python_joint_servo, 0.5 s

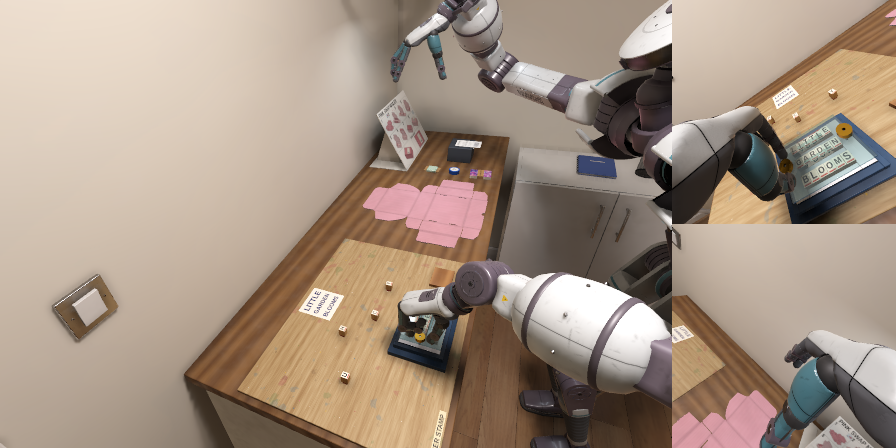R joints 115 60 -47 115 -101 107 -134, 619 -311 1375, 0 0 -100, 100 0 0, 119, tips 21 -14 152, 30 130 154, 6 130 155. L joints 99 80 -91 126 54 -49 43, 602 336 937, 0 0 -100, -97 26 0, 15, tips 22 -33 153, 24 -81 155, 9 -55 88. Torso joints 474. Base. Camera 642 915 1644, 19 -81 -56, -98 -18 -8
right.servo_j([2.002, 1.053, -0.815, 2.003, -1.769, 1.862, -2.336])
right.gripper.move(0.119)
right.move_thumb(0.021, -0.014, 0.152)
right.move_index(0.030, 0.130, 0.154)
right.move_middle(0.006, 0.130, 0.155)
left.servo_j([1.723, 1.402, -1.583, 2.200, 0.939, -0.858, 0.754])
left.gripper.move(0.015)
left.move_thumb(0.022, -0.033, 0.153)
left.move_index(0.024, -0.081, 0.155)
left.move_middle(0.009, -0.055, 0.088)
torso.move(0.474)
base.move(0.000, 0.000, 0.000)

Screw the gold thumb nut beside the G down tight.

left.servo_j([1.723, 1.401, -1.583, 2.199, 0.939, -0.859, 0.754])
left.gripper.move(0.000)
left.move_thumb(0.023, -0.046, 0.151)
left.move_index(0.025, -0.069, 0.153)
left.move_middle(0.009, -0.055, 0.087)
